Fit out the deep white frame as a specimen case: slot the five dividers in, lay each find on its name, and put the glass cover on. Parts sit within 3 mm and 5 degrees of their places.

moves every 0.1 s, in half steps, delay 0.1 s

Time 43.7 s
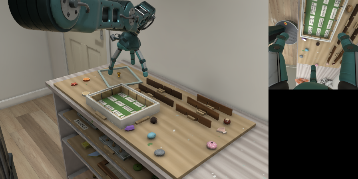C526 R493606515500600500594500534148t500416653i573542653m427542653e487540460

hold
R500500500500504500500t500506500i495497500m505497500
R501500502500512500500t500512500i490494500m510494500
R502498506500520500500t500511500i490494500m510494500
R503498508500530500500t500509500i491495500m509495500
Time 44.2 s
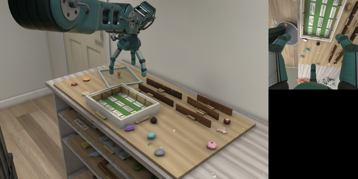C526 R494606516500600500596500528134t500425653i565538653m435538653e487542460

R503498508500534500500t500506500i491495500m509495500
R502500506500536500500t500505500i491495500m509495500
R501498509500536500500t500505500i491495500m509495500
R503498508500536500500t500507500i491495500m509495500
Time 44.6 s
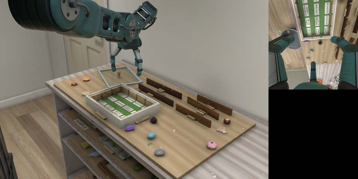C526 R494606517500600500600500502112t500433653i555532653m445532653e487548457

R503498508500536500500t500508500i491495500m509495500
R503498508502536499500t500508500i490494500m510494500
R504500509503536501500t500508500i490494500m510494500
R504500509501536502500t500508500i490494500m510494500
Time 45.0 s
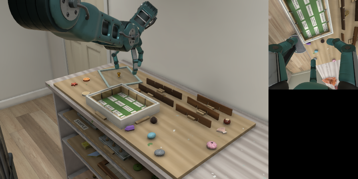C526 R495605519500600500597500475089t500442653i544525653m456525653e486554455

R501498509500536500500t500508500i490494500m510494500
R501498509500536500500t500508500i489494500m511494500
R503498508500534500500t500511500i489494500m511494500
R503498508500532500500t500512500i489493500m511493500
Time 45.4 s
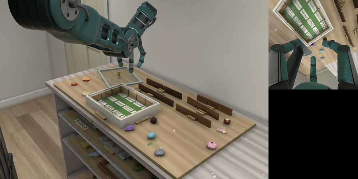C526 R495605521499600500586500449064t500452653i532518653m468518653e486558453

R501500504502524499500t500513500i489494500m511494500
R501500502502516499500t500513499i494497499m506497499
R501500502t500513499i496497499m504497499
R501500502500502500500t500502499i497498499m503498499
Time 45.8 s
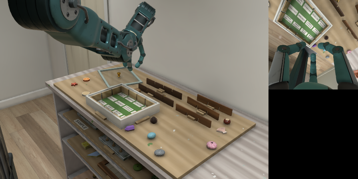C526 R495605522500600500577500436037t500469653i521512653m479512653e485562451

Rt500506497i488493495m512493495
Rt500502500i499500500m501500500
hold
Rt500501502
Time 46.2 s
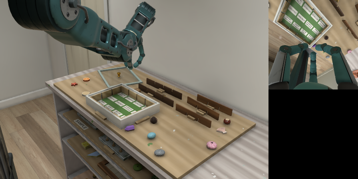C526 R496605523500600500576500435024t500475651i515509651m485509651e485561451

Rt500503501
Rt500506498i492496497m508496497 B497500503
Rt500513494i483490491m517490491 B491500513
Rt500500501i502501501m498501501 B482500526
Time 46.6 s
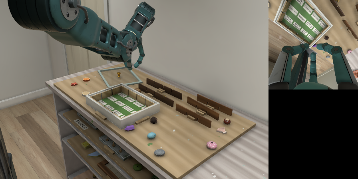C526 R494605523499600500577501436021t500479651i515509651m485509651e484561451

R492496498499500498500t500496502 B473499538
R487496499 B464498549
Rt500498501 B458498558
B452497564
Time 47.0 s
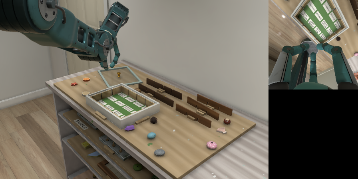C526 R463605524500600500584500446027t500478652i518511652m482511652e465561452

R498498497 B448497570
B446496573
R499498496 B445496575
B445496574
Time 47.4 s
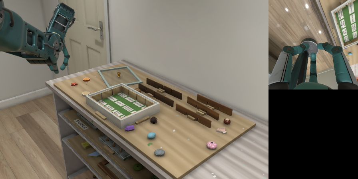C526 R409605516500600500594500466028t500478653i519511653m481511653e429561446

B447496571
B451497566
B456497558
B463498550
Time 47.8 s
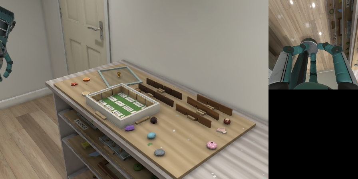C526 R359605496501600500599499487028t500478653i519511653m481511653e392561432

R507500503 B470498540
B478499529
B487499516
R508502504 B497499507
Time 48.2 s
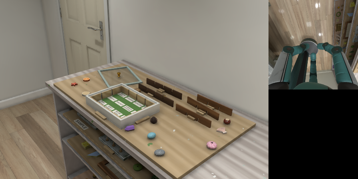C526 R335605481501600500600499498028t500478653i519511653m481511653e373561420

R509502506 B507499508
B518500517
R502502506 B529500529
B540501539
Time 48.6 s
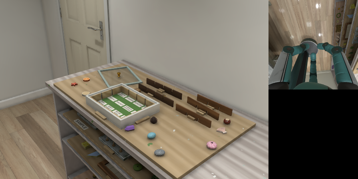C526 R334604483500600500600500501028t500478653i519511653m481511653e372561422

B548502547
R498502504 B555502553
R499502503 B560503557
B564504561
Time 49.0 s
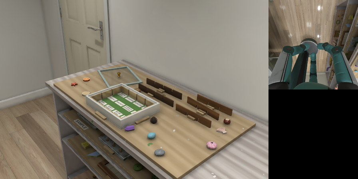C526 R323604495500600500599500514028t500478653i519511653m481511653e370561438

B566504562
B566504560
B563504558
B559504554
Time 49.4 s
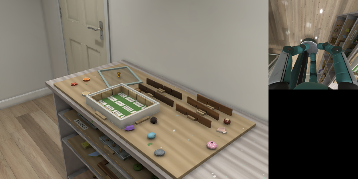C526 R307605508500600500595500532028t500478653i519511653m481511653e364561459

B553503547
B547503540
B538502533
B527502523
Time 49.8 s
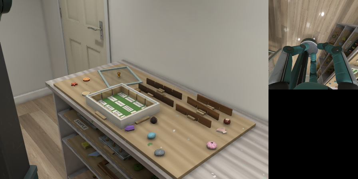C526 R293605515500600500589500546028t500478653i519511653m481511653e355561476

B516501513
R502496496 B506501504
hold
hold
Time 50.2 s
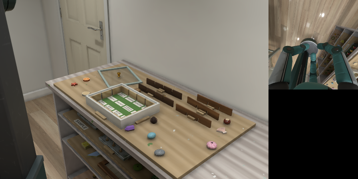C526 R290605518500600500587500549028t500478653i519511653m481511653e352561482

hold
hold
hold
hold
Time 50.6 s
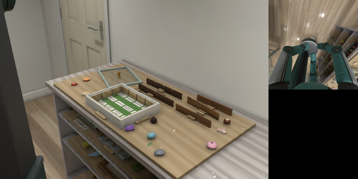C526 R290605517500600500587500549028t500478653i519511653m481511653e352561482

hold
hold
B500500499
B502500494
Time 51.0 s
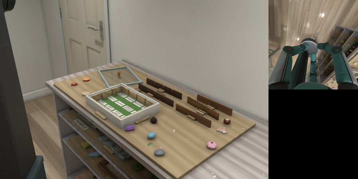C526 R290605517500600500587500549028t500478653i519511653m481511653e352561482

B505500484
B509500472
R503500505 B513500462
B516499452
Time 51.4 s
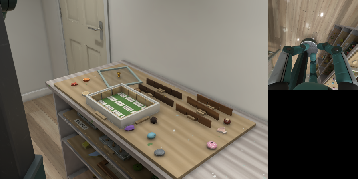C526 R295605525500600500590500544028t500478653i519511653m481511653e355561486

R503502505 B519499443
B521499436
R503498501 B523498430
R503498501 B525498423
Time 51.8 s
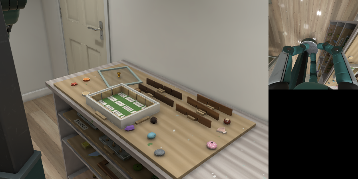C526 R317605551500600500596500528028t500478653i519511653m481511653e368561501

B527498420
R504500502 B528498418
B528497416
B527497417
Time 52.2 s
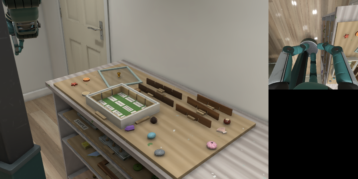C526 R354605580500600500600500505028t500478653i519511653m481511653e391561519

B526497421
B525497427
B524498431
B522498439
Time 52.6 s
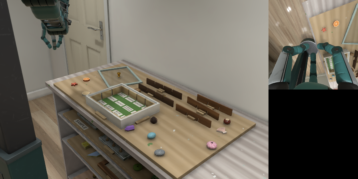C526 R397605599500600500598500481028t500478653i519511653m481511653e419561531

R497500499 B520498445
B517498454
B513499464
R495498496 B509499474
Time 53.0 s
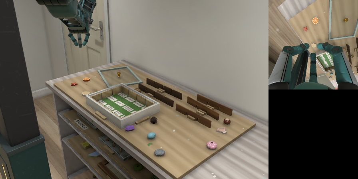C526 R428605606500600500594500466028t500478653i519511653m481511653e440561535

B506499483
R493498497 B503499492
hold
hold
